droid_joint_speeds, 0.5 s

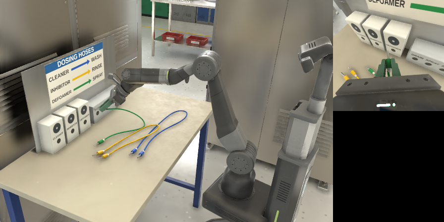R joints -16 33 66 30 42 -42, 711 207 960, 53 50 -68, 68 -73 -1, 14. Torso joints 283. Base. Camera -345 1119 1693, 52 -71 -48, -79 -61 3

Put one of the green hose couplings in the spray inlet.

[0.13, 0.15, 0.26, -0.84, -0.54, 1.18, 1.00, 0.000, 0.000, 0.000, 0.000]
